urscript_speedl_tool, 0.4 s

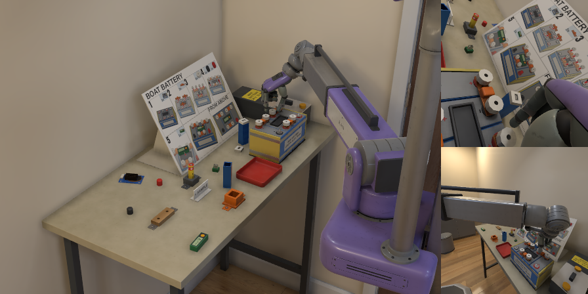R 188 1110 2173, 0 100 0, -99 0 -12, 12, tips 15 26 123, 15 70 123, 6 36 86, -9 32 78, -18 32 70. Base. Camera 1245, 0 50 86, 100 0 0

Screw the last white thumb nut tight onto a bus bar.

speedl(in_tool([0.000, -0.001, 0.016, 0.00, 0.00, -0.02]), a=5)
rq_move(255)
set_thumb([-0.001, 0.021, -0.003])
set_index([0.001, -0.015, -0.002])
set_middle([0.000, 0.000, 0.000])
set_ring([0.000, 0.000, 0.000])
set_little([0.000, 0.000, 0.000])
set_base([0.000, 0.000, 0.000])
